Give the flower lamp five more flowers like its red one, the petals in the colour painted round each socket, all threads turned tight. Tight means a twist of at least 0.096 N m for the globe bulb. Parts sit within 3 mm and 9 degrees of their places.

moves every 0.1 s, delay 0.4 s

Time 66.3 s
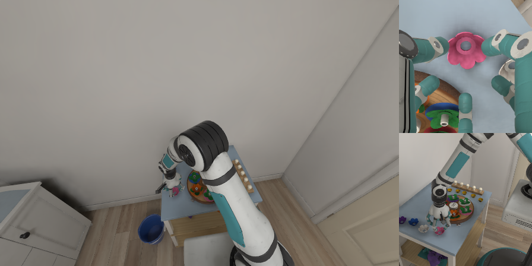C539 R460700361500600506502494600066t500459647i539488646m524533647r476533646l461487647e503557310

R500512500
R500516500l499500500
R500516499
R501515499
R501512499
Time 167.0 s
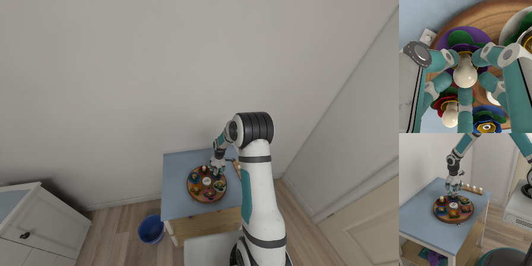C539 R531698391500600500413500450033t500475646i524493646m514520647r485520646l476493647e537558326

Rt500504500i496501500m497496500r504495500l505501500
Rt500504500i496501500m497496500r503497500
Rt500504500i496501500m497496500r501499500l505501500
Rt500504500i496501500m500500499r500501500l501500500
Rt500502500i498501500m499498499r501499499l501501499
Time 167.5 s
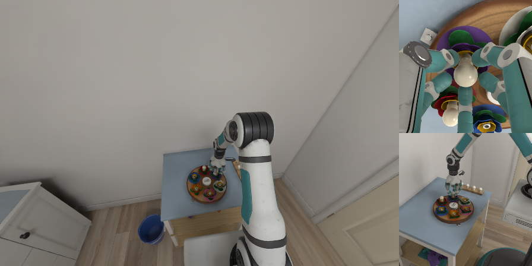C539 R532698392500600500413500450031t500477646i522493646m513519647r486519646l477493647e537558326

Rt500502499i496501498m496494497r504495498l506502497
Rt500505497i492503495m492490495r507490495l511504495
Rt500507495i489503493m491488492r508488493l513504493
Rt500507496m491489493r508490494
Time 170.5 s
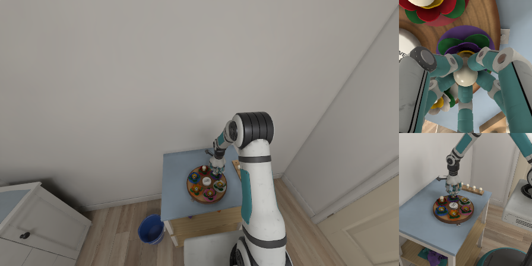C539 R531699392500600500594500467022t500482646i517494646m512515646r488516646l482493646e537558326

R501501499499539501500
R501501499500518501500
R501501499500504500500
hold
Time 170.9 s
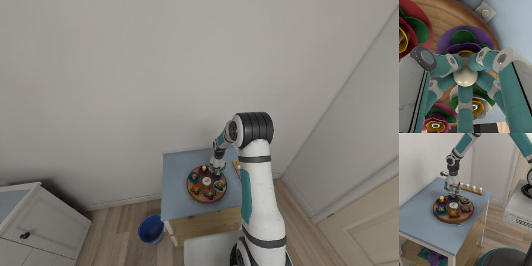C539 R531699392500600500544500410022t500482646i517494645m512515646r488516646l482493646e537558326

hold
R501499499500500500500
hold
hold
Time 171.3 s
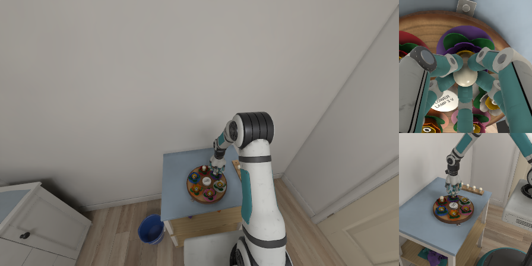C539 R531699392499600500520500402022t500482646i517494645m511516646r488516646l482493646e537558326

hold
R501499499500500500500
hold
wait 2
R501500499500499500500t500505497i494503497m494494496r505494496l508504496
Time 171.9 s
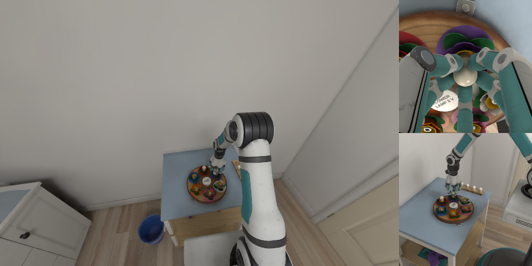C539 R531699392499600500519500402022t500482646i517494645m511515646r488516646l482493646e537558326

R501501499500498500500t500502499i498501499m498498499r502498499l502501499
R500501499500497500500t500499500i501500500m501500500r500501500l499500500
R500501499500493500500
R501501499500476500500t500499500i501500500m500501500r500501500l499500500
R501501499500458500500t500499500i501499500m500501500r499501500
R500500499501450500500t500497500i503498500m502503500r498503500l497499500
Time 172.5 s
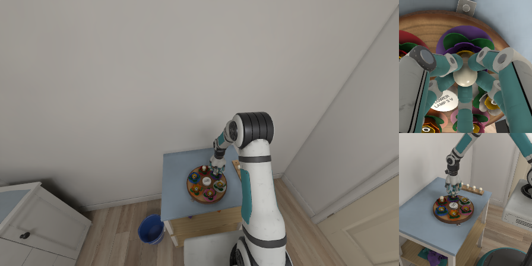C539 R531699392499600500522500402024t500481646i518494646m512516647r487517646l481493647e537558326

R500499499501449500500t500497499
R501498499500449500500t500498500i502499500r499501500
R501499498500450500500t500499500i502500500
R500500499500450500500t500499501i502500501m501501500r500501500l499500500
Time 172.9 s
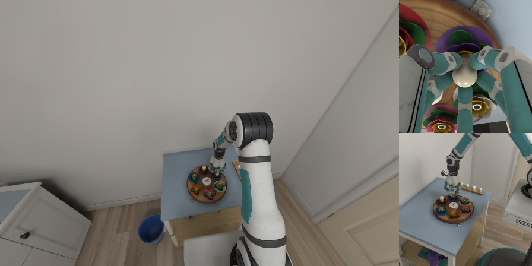C539 R531699392500600500569500428028t500478646i520493646m513518647r486518646l479492647e537558326

R500499499500449500500
R501499499500449500500
R501499499500449500500t500499500
R501499499500449500500
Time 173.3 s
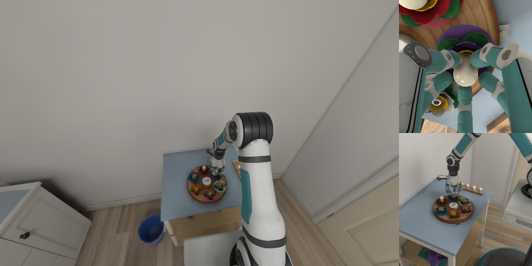C539 R531699392500600500600500497033t500476646i523492646m514520647r485520646l477492647e537558326

R501499499500450500500
R501499499500450500500
R501499499500449500500
R501499499500449500500
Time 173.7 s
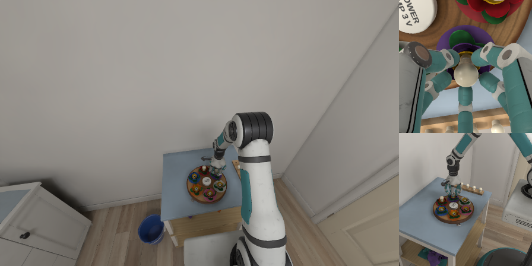C539 R531699391500600500573500569034t500475646i524492647m515520647r485520646l476492647e537558326

R501499499500449500500
R501500499500449500500
R501500499500450500500
R501499500500450500500
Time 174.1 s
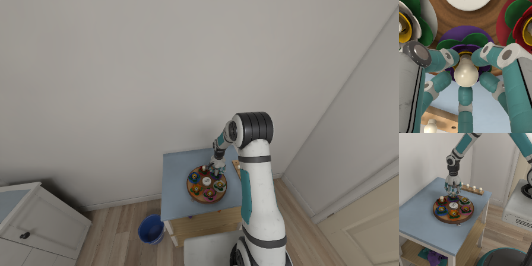C539 R531699391500600500503500600035t500475646i524492647m515520647r485520646l476492647e537558326

R501499500500449500500
R501499499500449500500
R501499499500449500500
R501499499500449500500
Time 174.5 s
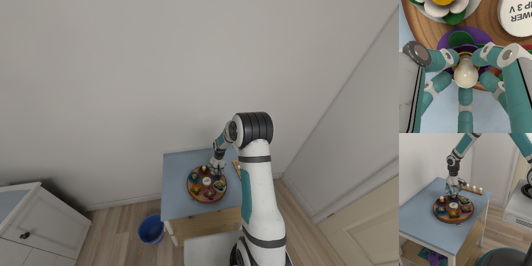C539 R531699391500600500432500574035t500475646i524492647m515520647r485520646l476492647e537558326

R501499500500450500500
R501499500500450500500
R500499499500453500500
R500499499501471500500
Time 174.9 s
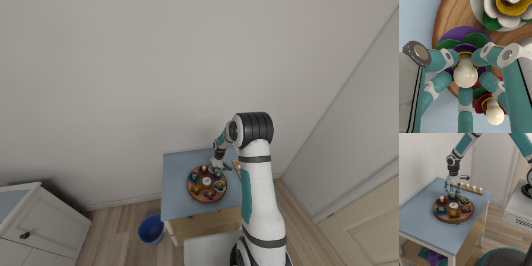C539 R531699391500600500400500504035t500475646i524492647m515520647r485520646l476492647e537558326

R501499500501490500500
hold
hold
Rt500501500i498501500m499498500r501499500l502501500
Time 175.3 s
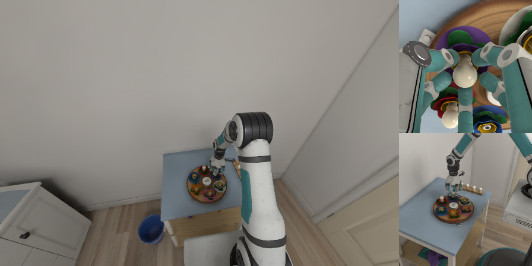C539 R531699391500600500417500444035t500475646i524492647m515520647r485520646l476492647e537558326

Rt500505500i495502500m497496500r503496500l505502500
Rm497496500
Rt500505500i495502500m496495500r503496500l505502500
Rt500505500i495501500m496495500r500499500l505502500
Rt500501500i498501499m498498499r501498499l502501499
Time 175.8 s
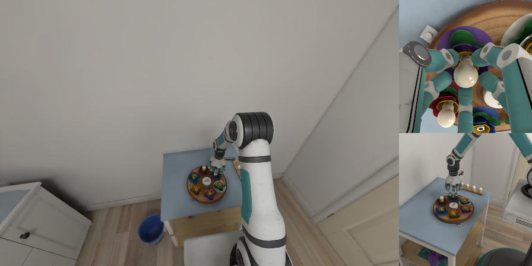C539 R531699392500600500418500443031t500476646i522493647m514519647r486519647l478492647e537558326

Rt500503498i494502496m495494496r504494497l507503496
Rt500506496i490503494m493490493r508490494l511504493
R501499499500503500500t500508495i488504493m492489492r508489493l513505492
R501499499500521500500t500507496l512505493
R501499499500541501500r507490494
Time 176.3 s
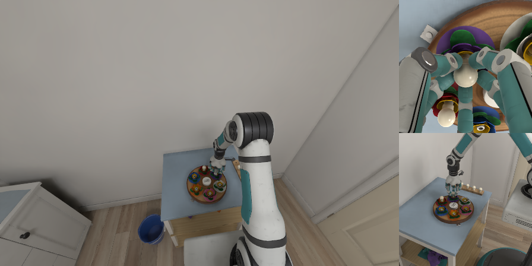C539 R531699392500600500418500443026t500480647i519494647m512517648r487518647l481493648e537558326

R501498499500549501500
R501498499500550500500l512504494
R501498499500550500500
R501498499500551500500
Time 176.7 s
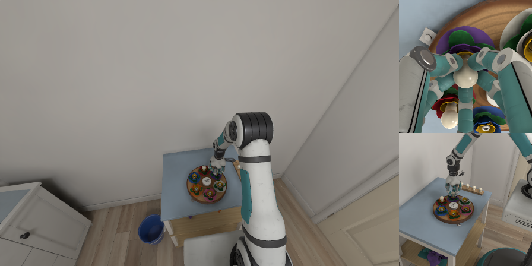C539 R531699391500600500407500463023t500481646i518494646m512516647r488516646l482494646e537558326

R501498499500551500500
R501498499500550500500
R501498499500550501500
R501498499500551501500
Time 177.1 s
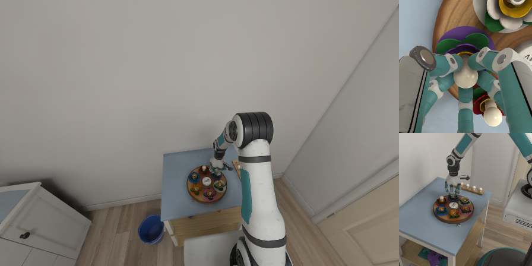C539 R531699391500600500408500538023t500481646i518494646m512516647r488517646l482494646e537558326

R501498499500551500500
R501498499500550500500
R501498499500550500500
R501498499500550501500
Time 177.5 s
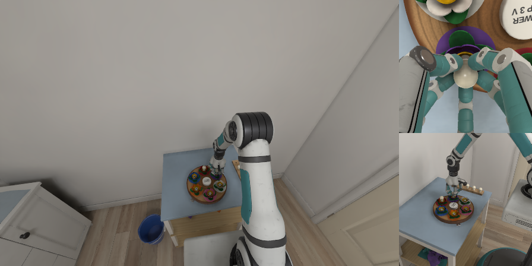C539 R531699391500600500461500592023t500481646i518494646m512516647r488517646l482494646e537558326

R501498499500550501500
R501498499500551500500
R501498499500551500500
R501498499500550500500i489505494m491491493r506490494
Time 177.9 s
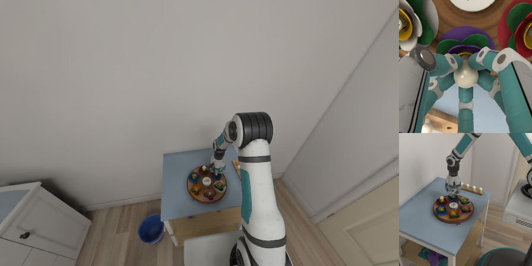C539 R531699391500600500536500593023t500481646i518494646m512516647r488517646l482494646e537558326

R501498499500550500500
R501498499500550500500
R502498499500551500500
R502498499500551500500
